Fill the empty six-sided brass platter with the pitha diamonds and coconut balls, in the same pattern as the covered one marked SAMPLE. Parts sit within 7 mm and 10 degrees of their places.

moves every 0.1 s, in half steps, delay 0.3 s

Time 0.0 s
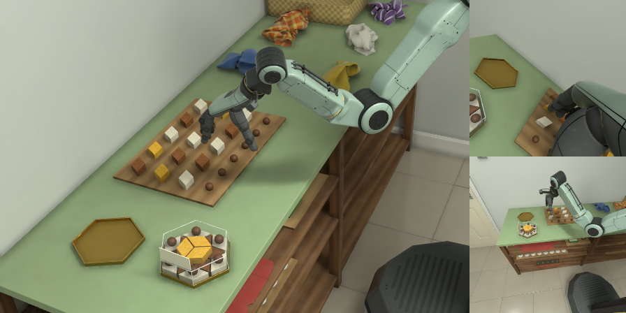C536 R475743605500600500409500542115t519487648i527625649m505626650r484626645e568737621

hold
B500500502
B500500506
B500500511
B500500517
B500500523
R501500497 B500500529
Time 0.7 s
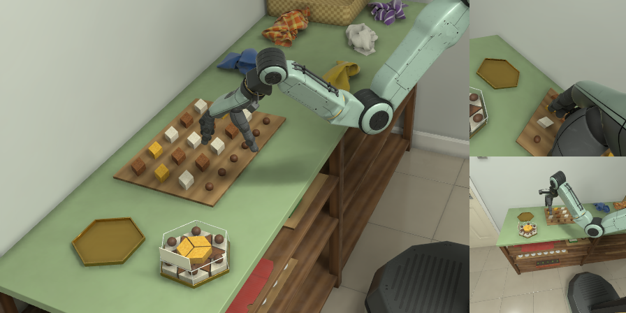C536 R475743603500600500409500541115t519487648i527625649m505626650r484626645e568737620

B500500534
B500500538
B500500542
B500500547
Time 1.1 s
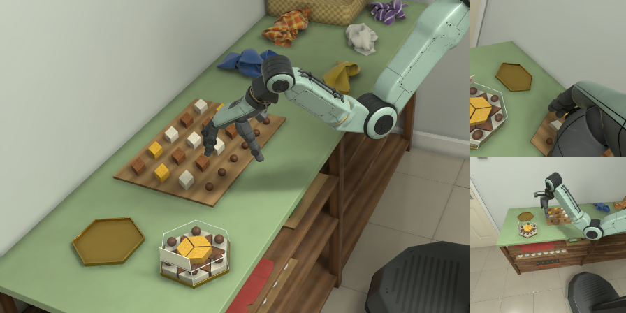C536 R478743589500600500406500534115t519487648i527625649m505626650r484626645e570737614

B500500551
B500500554
R502500499 B500500558
B500500561
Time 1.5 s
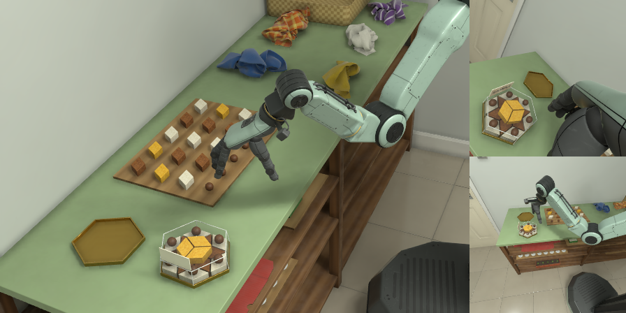C536 R485743570500600500403500522115t519487648i527625649m505626650r484626645e573737604

B500500563
R500498500 B500500565
B500500567
B500500568
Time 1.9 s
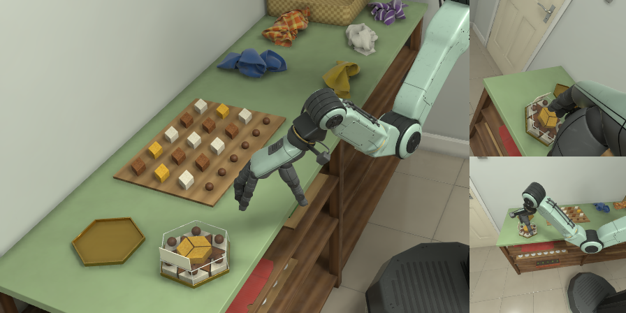C536 R502743537500600500400500502115t519487648i527625649m505626650r484626645e580737591

B500500568
R502500499 B500500568
B500500568
R500500500 B500500567
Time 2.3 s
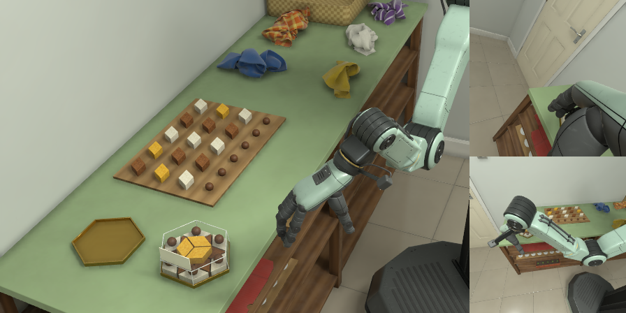C536 R522743512500600500401500484115t519487648i527625649m505626650r484626645e591737577

B500500565
B500500564
B500500562
B500500559
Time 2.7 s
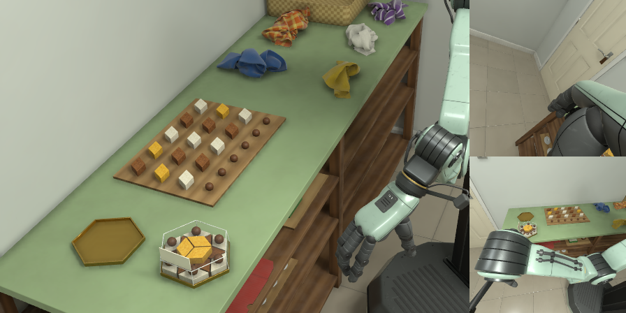C536 R555743485500600500408500461115t519487648i527625649m505626650r484626645e605737566

B500500556
B500500552
R498500501 B500500548
B500500544
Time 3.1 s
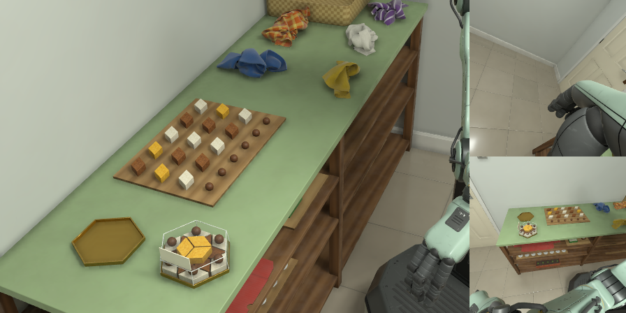C536 R586743470500600500417500444115t519487648i527625649m505626650r484626645e620737558

B500500539
R498500501 B500500535
B500500530
R498498501 B500500525
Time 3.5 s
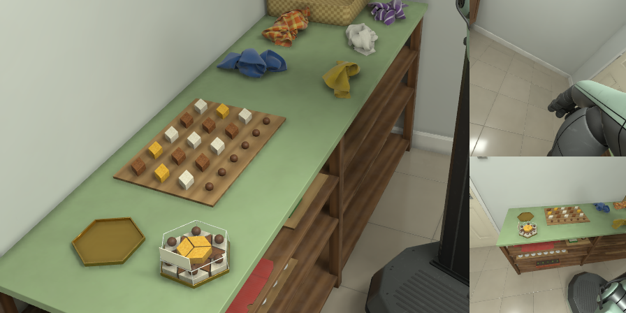C536 R611743462500600500426500433115t519487648i527625649m505626650r484626645e632737554

B500500519
B500500513
R496500502 B500500508
B501500503
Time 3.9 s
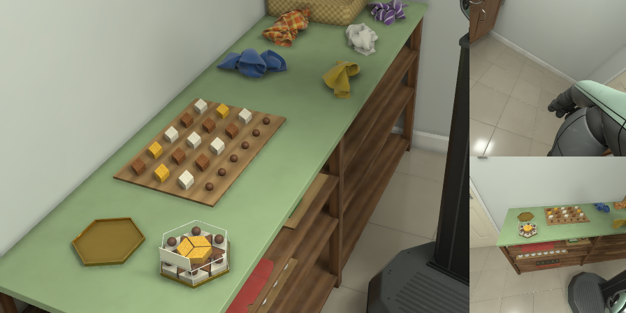C536 R626743459500600500432500427115t519487648i527625649m505626650r484626645e639737553

B506500500
B515500499
R498502496 B525500499
B533500499
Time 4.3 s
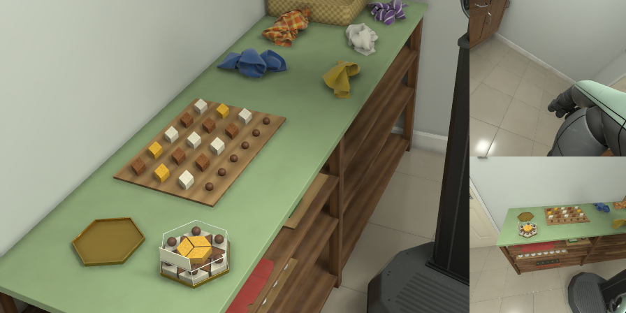C536 R629743459500600500433500425115t519487648i527625649m505626650r484626645e642737553

B541500499
B548500499
B552500499
B556500499
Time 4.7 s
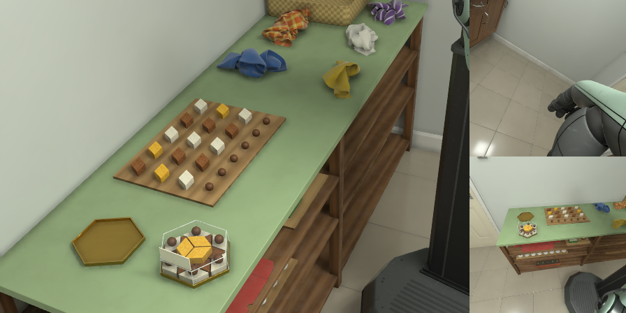C536 R620743450500600500433500425115t519487648i527625649m505626650r484626645e635737545

B559500499
B559500500
B558500500
B555500499
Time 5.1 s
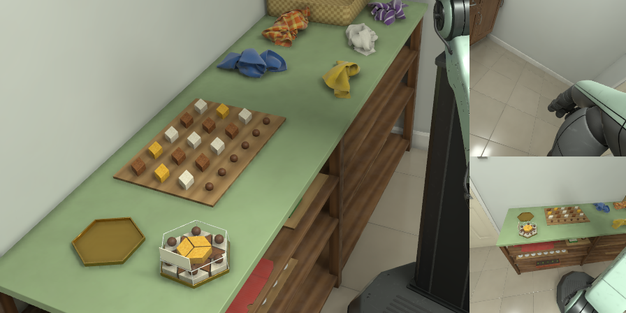C536 R604743432500600500433500426115t519487648i527625649m505626650r484626645e619737528

B552500499
B546500499
B539500499
B531500500
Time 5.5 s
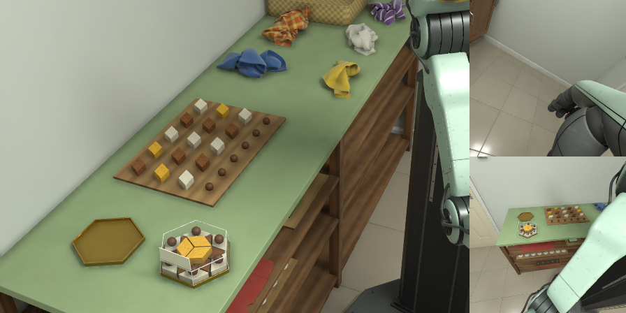C536 R587743413500600500433500426115t519487648i527625649m505626650r484626645e602737509

B523500500
B513500500
hold
B500500496
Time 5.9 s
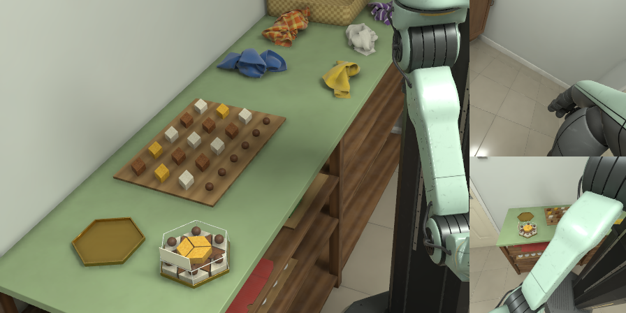C536 R575743401500600500433500426115t519487648i527625649m505626650r484626645e590737496

B500500491
B501500485
B501500479
B501500474
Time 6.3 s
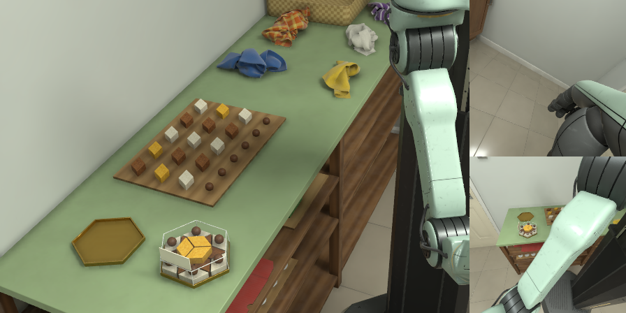C536 R573743400500600500432500426115t519487648i527625649m505626650r484626645e587737493

R498498501 B502500469
R499498503 B502500464
B502500459
B502500455
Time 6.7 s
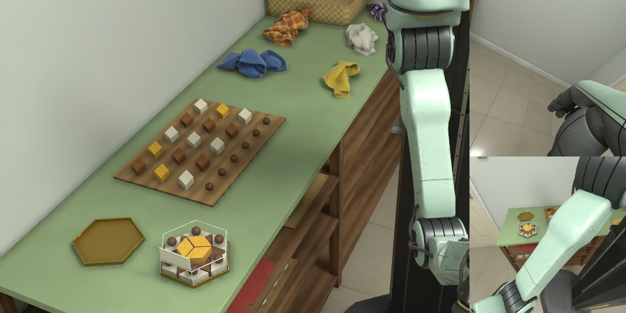C536 R562743401500600500428500430115t519487648i527625649m505626650r484626645e582737494

R498500501 B503500450
B503500446
B503500443
B503500441
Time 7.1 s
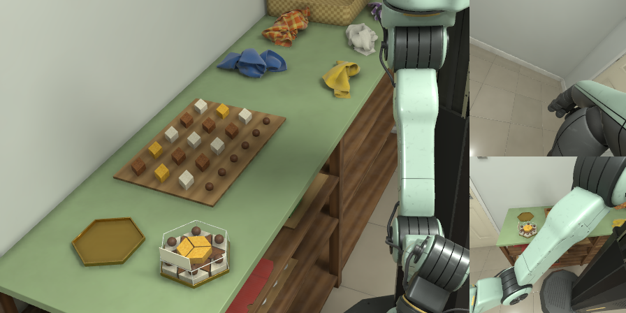C536 R536743407500600500419500441115t519487648i527625649m505626650r484626645e571737496

B503500438
B504500436
R498498501 B504500434
B504500432
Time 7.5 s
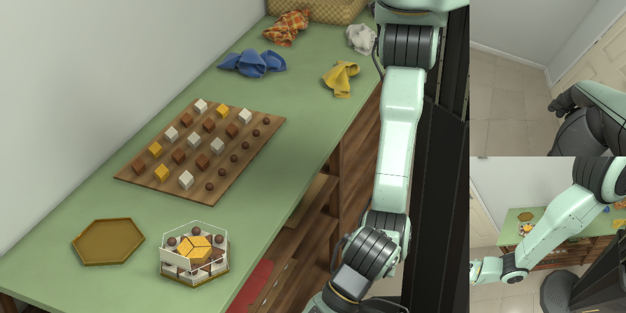C536 R510743418500600500411500455115t519487648i527625649m505626650r484626645e556737501

B503500431
B503500432
B504500432
B504500432
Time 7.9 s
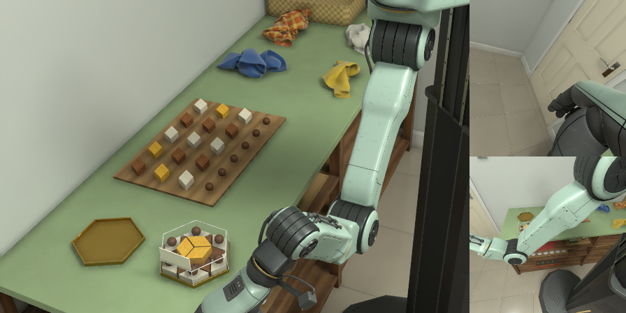C536 R478743438500600500403500474115t519487648i527625649m505626650r484626645e540737510

B504500433
B504500436
B503500438
B503500440
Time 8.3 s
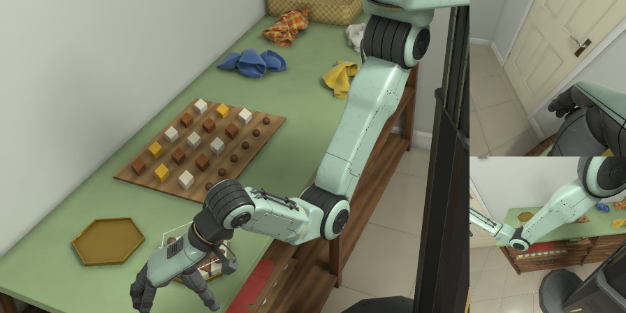C536 R450743465500600500400500495115t519487648i527625649m505626650r484626645e526737522

R502500499 B503500442
B503500446
B503500450
B503500454
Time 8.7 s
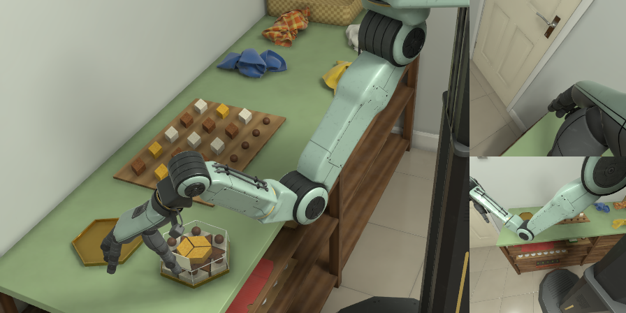C536 R428743499500600500401500517115t519487648i527625649m505626650r484626645e515737536

B503500458
B502500463
B502500467
R501500497 B501500472
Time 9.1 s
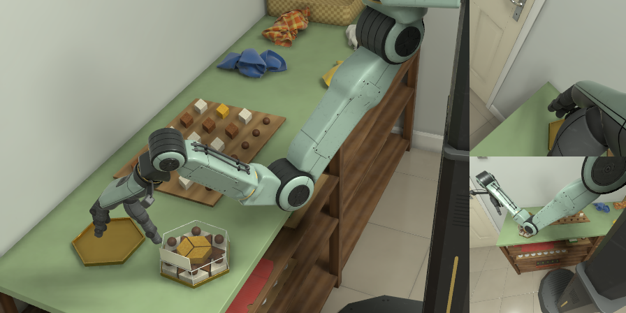C536 R417743525500600500405500532115t519487648i527625649m505626650r484626645e509737549

B501500478
B501500484
R501498497 B501500490
B500500495
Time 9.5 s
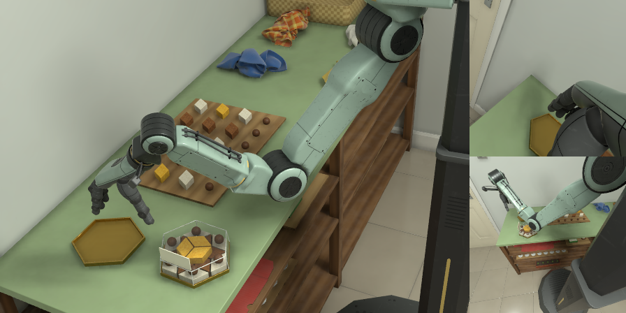C536 R412743541500600500409500541115t519487648i527625649m505626650r484626645e506737557

hold
hold
hold
hold
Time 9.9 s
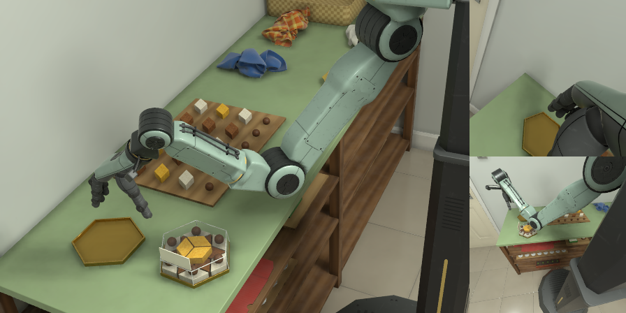C536 R411743546500600500410500543115t519487648i527625649m505626650r484626645e505737560

hold
Ri498500500m500489500r500496501
Ri496500500m500459491r500473498
Ri494500499m501436465r501433476
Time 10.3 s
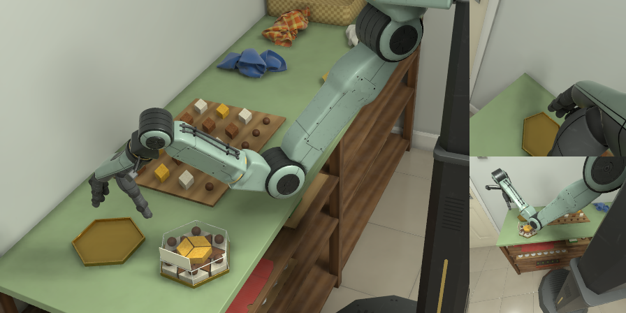C536 R412743546500600500410500543115t519487648i527625649m505626650r484626645e505737560

Ri494500499m503446447r502432446
Ri497501500m501474458r503460441
Ri498501500m501493482r502491463
Rm501498492
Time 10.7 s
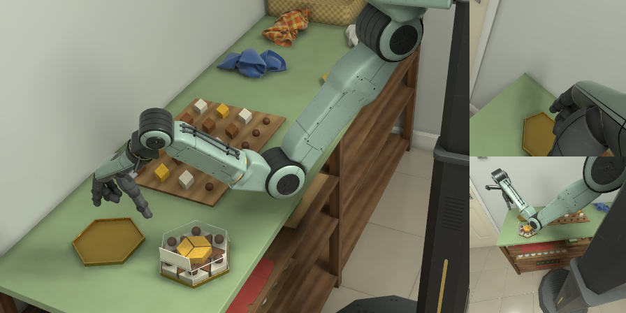C536 R412743546500600500410500543095t519487648i523625649m507579636r484588641e505737560

Rm500499494r500500496
R501500506t500502501i500498501
R507500521t500506501i500495501m500500498r500500499
R515502540t500509501i500491501
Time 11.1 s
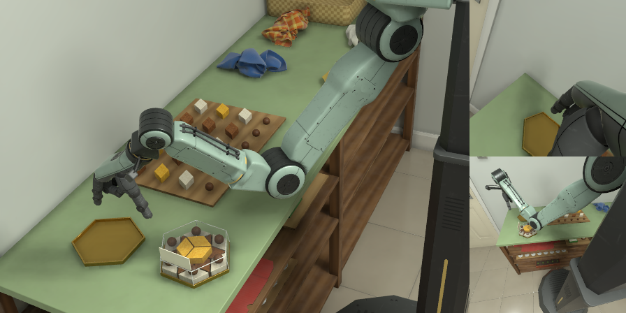C536 R412743546500600500410500543083t520487647i520625648m508552593r487549581e505737560

R522504558500502500500t500511501i500491501
R526506574t500509500i500491499
R530510586t500506500i500491499
R534516593500502500500t500503498i500491500
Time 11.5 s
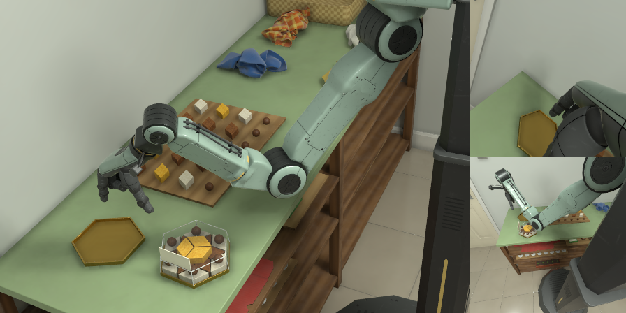C536 R414743552500600500410500543071t520494648i520616651m508552590r487548580e506739563

R535520590t500503498i500491495
R533524591t500506500i500490490
R534526593501502497500t500508499i501491485
R533528591t500509495i501496492
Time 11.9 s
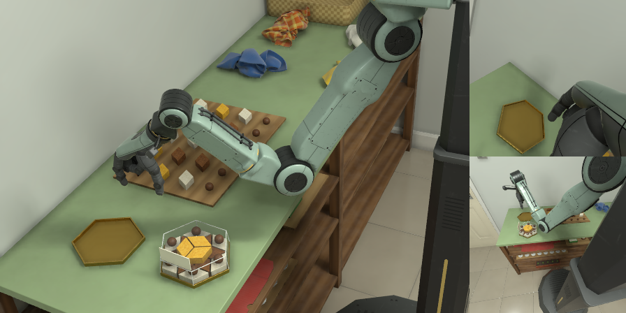C536 R420745569499600500410500544057t520502649i520605650m508552589r487548580e512745572

R532528592t500510487i501497492
R532530592500502500500t502511482i501497495
R533532591t501510493i501495496
R533534591502502499500t499497504i500500499
